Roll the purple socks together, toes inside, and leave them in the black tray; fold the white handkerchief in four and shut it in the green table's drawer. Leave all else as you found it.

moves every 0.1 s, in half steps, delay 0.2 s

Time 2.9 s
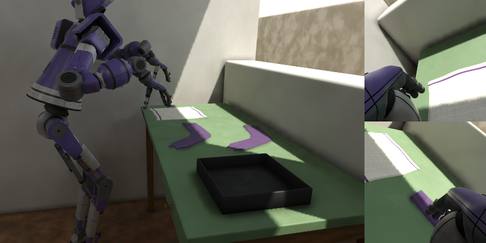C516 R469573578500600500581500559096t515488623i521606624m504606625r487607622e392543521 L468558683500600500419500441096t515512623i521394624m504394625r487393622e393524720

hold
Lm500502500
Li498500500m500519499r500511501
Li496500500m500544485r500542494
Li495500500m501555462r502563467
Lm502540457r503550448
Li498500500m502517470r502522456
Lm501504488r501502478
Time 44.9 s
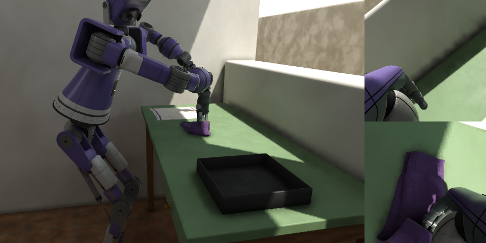C516 R523597585495570429505571570026t514526624i521567625m504567626r487567622e494537537 L531573684503600500401503488023t515480624i515427625m506457574r490459566e443487699

R499446498504502499500t500497500i500503500m500503500r500503500e518460480
R498458483516506496500t500492500i500508500m500508500r500508500
R495478470528508495500t500487500i500513500m500513500r500513500
R497488462533510494500t500483500i500516500m500516500r500514500
R497490462534510494500t500485500i500514500m500514500r500515499
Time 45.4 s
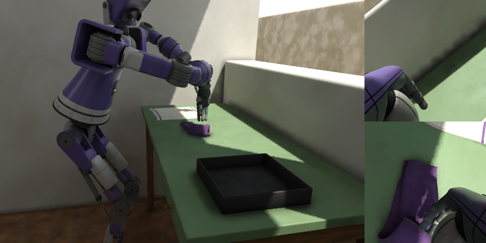C516 R523588585495574433507568573036t515521624i521573625m504573625r487573622e497531533 L531573684503600500401503488023t515480624i515427625m506457574r490459566e443487699

R495492464534510494500
R494492466534512494500
R495492464533512494500
R497492464533510492500
R495492464535510492500
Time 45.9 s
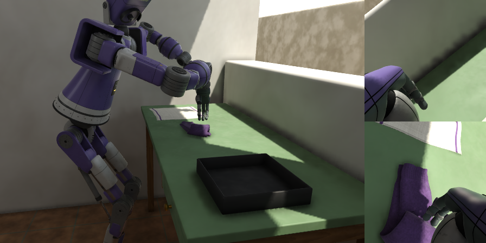C516 R522586577495591458517542589074t515502624i521591625m504591626r487592621e492536508 L531573684503600500401503488023t515480624i515427625m506457574r490459566e443487699

R495492464534510494500
R495492464534510494500e447512426
R495494464534510494500
R495494464533510494500
R496496468529510493500
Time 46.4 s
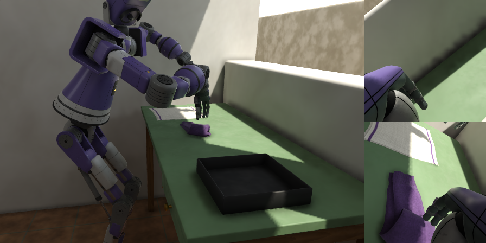C516 R521584569499599488528512595074t515502624i521591625m504591626r487593621e480541487 L531573684503600500401503488023t515480624i515427625m506457574r490459566e443487699

R499496481517506496500
R500500494
hold
hold
R498522516512508495500
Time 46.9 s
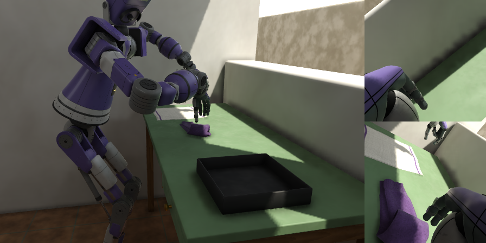C516 R520582563503600508534492594074t515502624i521591625m504591626r487593621e469543477 L531573684503600500401503488023t515480624i515427625m506457574r490459566e443487699

R494544530526518488500
R492558537533522486500
R493556535531520485500
R497548528521514489500
R499542518510508494500
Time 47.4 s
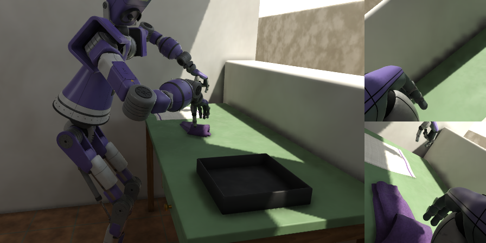C516 R520590569510597521541477588074t515502624i521591625m504591626r487593621e463550477 L531573684503600500401503488023t515480624i515427625m506457574r490459566e443487699

R502534509
R500534506
R501520502
Rt500503500i500498500m500498500r500497500
R500502500498500501500t501507501i500497501m500499500r500493500
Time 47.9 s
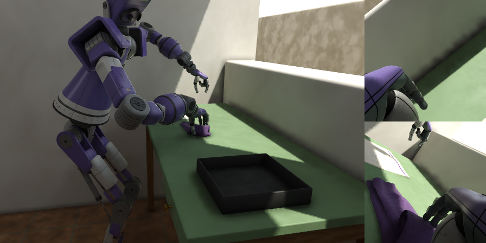C516 R520600573516594529546467582074t515502624i521591625m504591626r487593621e458558480 L531573684503600501401503488023t515480624i515427625m506457574r490459566e443487699

R501502502495500503500t501512501i499494501m500497500
R503500503495500503500t501518499i499491500m500495499r500495500
R501500502495500503500t501515499i500492500
R502500500493500504500t501518497i500488499m500492499r500495500
R501500502493500504500t500514497i500488498m500490499r500492500
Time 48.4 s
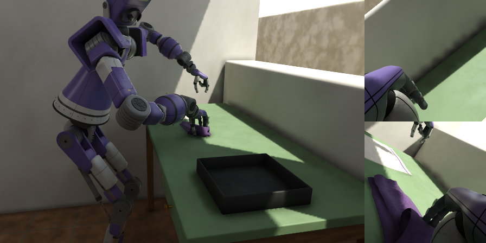C516 R520601574515595526546470583053t516517624i520583626m504587625r487585621e459558481 L531573684503600500401503488023t515480624i515427625m506457574r490459566e443487699

R501498502493500504500t500508499m500490500r500490500
R500500502493500504500t500502500r500491500
R501500502493500502500t499496501i500500501r500496500
R501500502495500503500t499492502i500502501
R501500502495500505500t499489502i500503501m500500501r500502500
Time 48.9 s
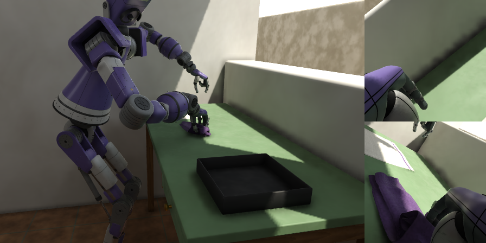C516 R520601574511597521547476585027t516531622i521571624m504575624r487574621e461558483 L531573684503600500401503488023t515480624i515427625m506457574r490459566e443487699

R501500502493500504500t499494501i501500500m500499500r500499500
R501500502493500504500t500502500i500499500m501500500r500495500
R501500502493500502500t501509499i500496500m500499500
R501500502493500502500t501516497i500493499m500497500
R500500502493500504500t502520494i500489497m500494499
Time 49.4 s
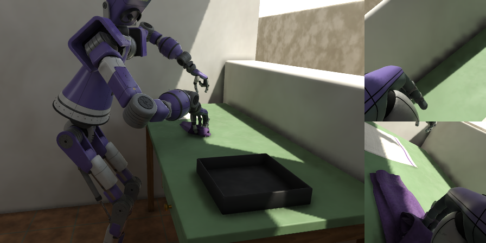C516 R520601574508598515548483586036t515522624i521572625m504574625r487572621e464558485 L531573684503600501401503488023t515480624i515427625m506457574r490459566e443487699

R500500502493500504500t501517495i500489498m500494499r500498500
R501500502493500504500i500491498m500495499r500497500
R501500502495500503500t500508497m500496499r500496500
R501500502495500505500t500509497i499491498m500496499r500496500
R501502502493500504500t501510497
